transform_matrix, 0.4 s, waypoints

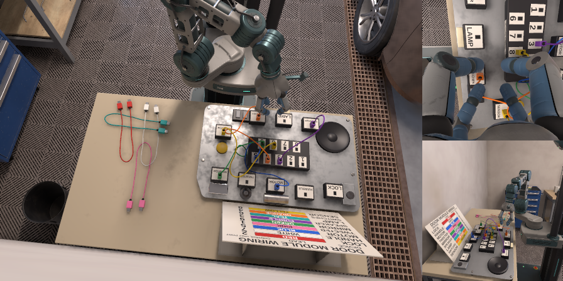R 316 177 185, 15 25 -96, 72 -69 -7, 42, tips 0 -31 157, 30 0 157, 0 30 158, -30 0 158. Base. Camera 830 6 1074, -38 -3 -93, -11 99 1
matrix: 0.679 0.720 0.146 0.316 0.678 -0.690 0.253 0.177 0.283 -0.073 -0.956 0.185; gripper: 0.042; thumb: 0.000 -0.031 0.157; index: 0.030 0.000 0.157; middle: 0.000 0.030 0.158; ring: -0.030 0.000 0.158
base: 0.000 0.000 0.000

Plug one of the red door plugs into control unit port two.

matrix: 0.804 0.573 0.162 0.326 0.568 -0.819 0.077 0.023 0.177 0.030 -0.984 0.186; index: 0.031 0.000 0.157; middle: 0.000 0.031 0.158; ring: -0.031 0.000 0.157
